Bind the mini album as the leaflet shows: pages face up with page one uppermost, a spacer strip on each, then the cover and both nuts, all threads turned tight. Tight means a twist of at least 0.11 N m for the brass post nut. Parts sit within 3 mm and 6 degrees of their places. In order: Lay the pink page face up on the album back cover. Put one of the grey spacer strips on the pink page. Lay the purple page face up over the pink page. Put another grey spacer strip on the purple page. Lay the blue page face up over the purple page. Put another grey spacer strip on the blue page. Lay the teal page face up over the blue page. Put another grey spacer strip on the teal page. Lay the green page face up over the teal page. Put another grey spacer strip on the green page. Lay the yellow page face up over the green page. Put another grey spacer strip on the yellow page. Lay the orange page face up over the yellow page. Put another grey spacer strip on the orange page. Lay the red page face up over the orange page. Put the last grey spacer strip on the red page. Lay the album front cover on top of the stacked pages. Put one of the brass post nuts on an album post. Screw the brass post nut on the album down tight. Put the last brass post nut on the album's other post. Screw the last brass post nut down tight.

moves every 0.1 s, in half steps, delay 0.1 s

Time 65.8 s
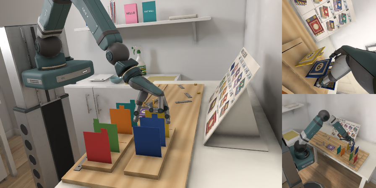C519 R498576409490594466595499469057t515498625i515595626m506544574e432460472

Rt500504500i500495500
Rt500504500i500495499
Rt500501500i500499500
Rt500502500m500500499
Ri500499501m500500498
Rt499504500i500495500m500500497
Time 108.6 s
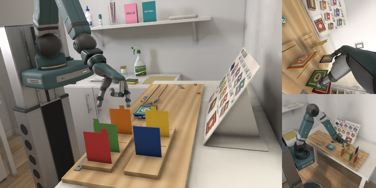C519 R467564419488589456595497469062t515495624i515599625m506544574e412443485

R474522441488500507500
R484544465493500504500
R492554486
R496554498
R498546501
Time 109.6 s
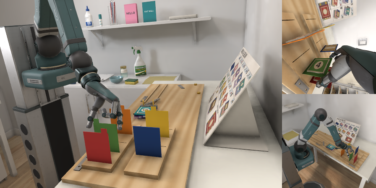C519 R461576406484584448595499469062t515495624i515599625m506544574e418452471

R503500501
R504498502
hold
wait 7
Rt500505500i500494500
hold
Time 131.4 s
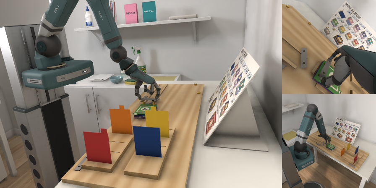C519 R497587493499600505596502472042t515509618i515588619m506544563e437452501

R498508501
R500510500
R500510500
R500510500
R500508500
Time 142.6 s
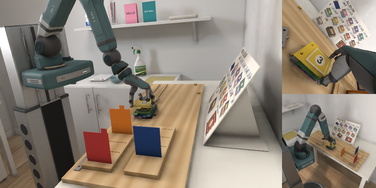C519 R490588471498600492596500471052t515501624i515593625m506543572e435452492

R500518500
R500522500
R500524500
R500524500
hold
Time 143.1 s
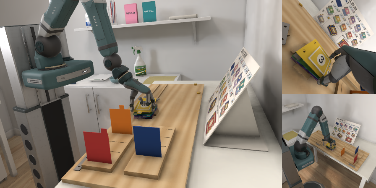C519 R490593471498600492596500471052t515501624i515593625m506543572e438455491

R500506500
hold
hold
hold
R499486503
R500472504
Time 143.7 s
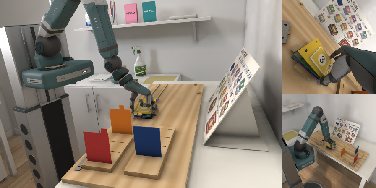C519 R490594471498600492596500471052t514501624i515593625m506543572e440457490

R500464504502502499500
R502466503
R501480502
R501492502
Rt501503500
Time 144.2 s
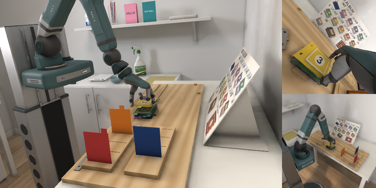C519 R490587472498600493596500471052t514501624i515593625m506543572e434452493

hold
hold
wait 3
R499500498
R500500496
R500500496498500501500
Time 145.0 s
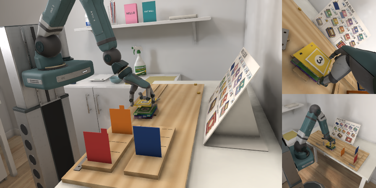C519 R491587472498600493596500471052t515501624i515593625m506543572e434452493

R499500494
R500502496
R501502497
R500502500
R497504502
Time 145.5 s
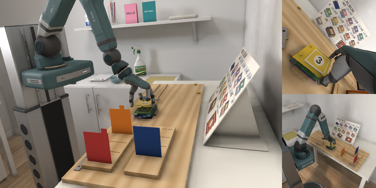C519 R491587471498600492596500471052t515501624i515592625m506543572e435452492

R497506502
R500510500
R502516499
R502524499
R500526500
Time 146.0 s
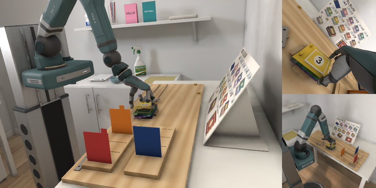C519 R490589471498600492596500471052t515501624i515593625m506543572e436453492

R500524500
R498514501
hold
hold
hold
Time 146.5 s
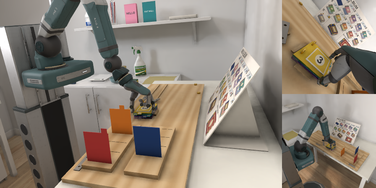C519 R490594471498600492596500471052t515501624i515593625m506543572e440457490

hold
Rt500502500i500498500
Rt501500500i500500501
Rt500498500i500502500
Rt500496500i500504500
Rt500495500i500505499
Rt500497500i500504500m500500501
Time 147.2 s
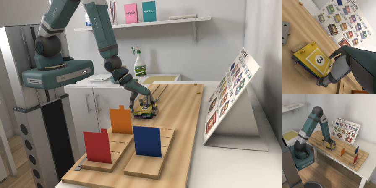C519 R490594472498600492596500471057t515497624i515596625m506543572e440457490

Ri500501500m500500502
Rt500501500
R500494500
R500482500m500500501
R501466502t500508499i500489496
R501452502500498500500t500512493i500487491
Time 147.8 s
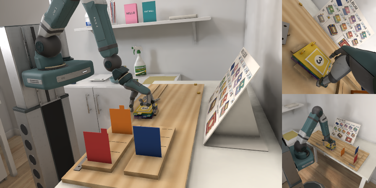C519 R490592471498600492596500471059t515496624i515598625m506543574e439455491

R505456516495490499500t500510497i500494499
R511472542491478496500t500507500i500496502m500500498
R516492562486470497500t500501498i500498496m499500500
R518502569485466495500t500501497i500499499m500500501
R517504571484464493500t500503497i500499501m500500499
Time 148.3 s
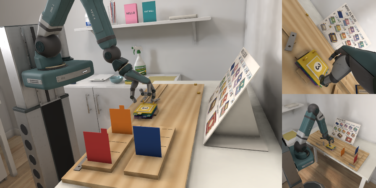C519 R492584479501599486599497484039t516509621i515583621m506543573e433450497

R518506573484464493500t499500498i500501500m500500501
R518506573484466493500t500502500i501496497m500500499
R518508573486466492500t500504500i501494497m500500497
R517506576485466490500t500498498i500501497m500500501
R517506576485466490500t500498499i500502500m500500501
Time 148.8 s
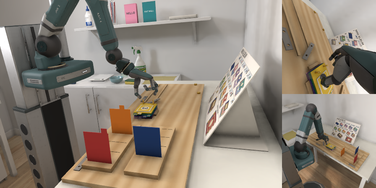C519 R498585497515595473598490520034t515513618i516580618m506543572e439453506

R516510574485466490500t500502499i500499500m501500500
R515518572485468490500t500499498i500502499m500500501
R510530557489476493500
R507542531495488496500t500497499i499503499
R503540512499496498500t500495505i500505505
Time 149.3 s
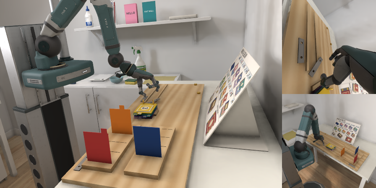C519 R502590513530590467588487546038t515510615i516584616m506543574e447459514

R500522504t500497506i500504506
Rt500498504
hold
hold
Rt500499500
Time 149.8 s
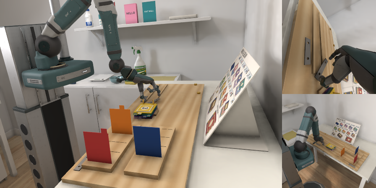C519 R502594514530590467588487546044t515507621i515588622m506543574e450462514

hold
hold
R501506497503502501500
R501512497504506500500
R502516499504504500500
R500518500503502501500t499500501
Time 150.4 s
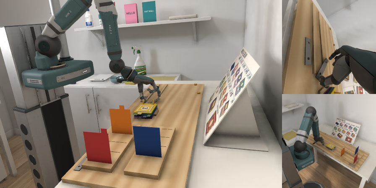C519 R502596514530590469589486544045t515506621i515588622m506543574e451464514

R500514500
R499508498t500502498i500496494
Rt501505491i500495492
R500508500i500495493
Rt500503500i500497503m500500499
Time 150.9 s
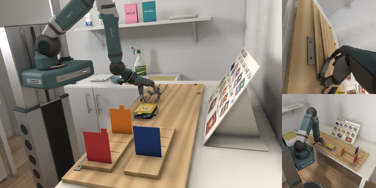C519 R502598514529591469589486543042t515507618i515587617m506543574e453465514

Rt500505505i501491505m500500497
Rt500507505i501489503
Rm500500497
R502504496t500508498i501490497m500500497
R508502493502504503500m500500497
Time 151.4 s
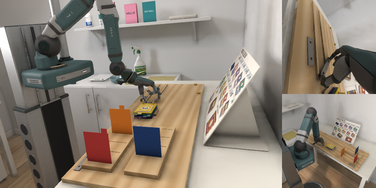C519 R502598514529590469589486543042t515509620i515587620m506543571e453465514

R514498489505508509500
R521496488509510511500m500500497
R523496488508512514500
R522496487509514515500t499506498m500500497
R521498488510514517500
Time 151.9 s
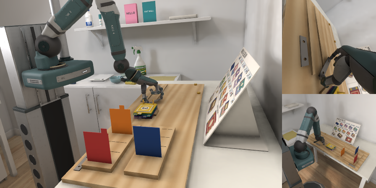C519 R505597512520594472593491537042t516509619i515588618m506543567e451463512

R521498488509514515500m500501497
R521496488510516513500
R518498487511518510500
R516500488511518507500
R514502489512518505500
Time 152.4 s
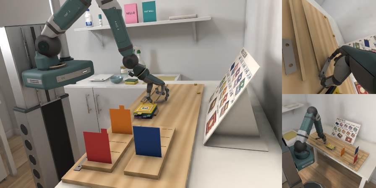C519 R510597509505598480597500523042t515509618i515588618m506544563e450462510

R514502489513520502500
R514502489513520502500
R516502488513520502500
R513504487511518503500
R512504488510518501500
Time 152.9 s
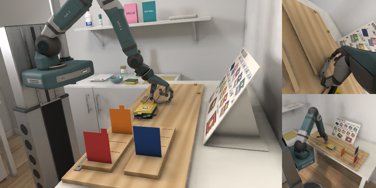C519 R514598507499600491600502506042t515509618i515588618m506544563e451464508

R509502492510516501500t498507499
R508504493509514499500
R506504494506512499500
R504506495506512499500
R504506495507510500500
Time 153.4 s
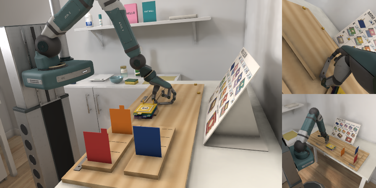C519 R516599505498600500600502492042t513509618i515588618m506544563e453466507

R504506495507510500500
R502504496506510499500t502505499
R502504496506510499500m500501500
R502504499504506500500t502500501i500502502m500500502
R502504499t501497502i499507504m500499507
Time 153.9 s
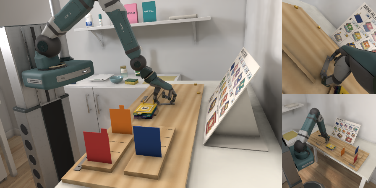C519 R517600504499600506598502482032t514514617i516577616m506545563e453467506

Rt500492504i499509505m500500508
Rt500493503i499512505m500500506
Ri499514504m500500505
Rt499499500i499514502
R498514501t498499500i499513501
